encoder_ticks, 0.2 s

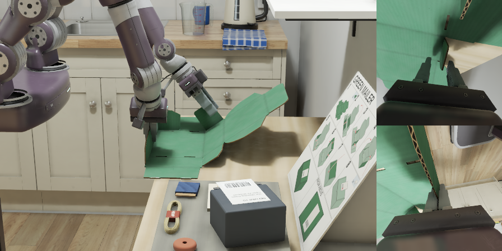R joints -6 34 17 111 -118 -32 38, 406 -50 842, -2 47 -88, -100 -1 2, 7. L joints -10 17 49 84 20 -10 -11, 567 114 873, 63 -5 -78, 3 100 -4, 40. Torso joints 658. Base. Camera 624 -1667 1380, -7 95 -30, 100 7 -1
1985,2437,2239,3309,703,1679,2483,7,1935,2245,2605,3002,2273,1936,1917,40,658,0,0,2048

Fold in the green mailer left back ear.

1986,2439,2241,3307,706,1678,2479,1,1942,2282,2632,2947,2231,1921,1961,40,658,0,0,2048
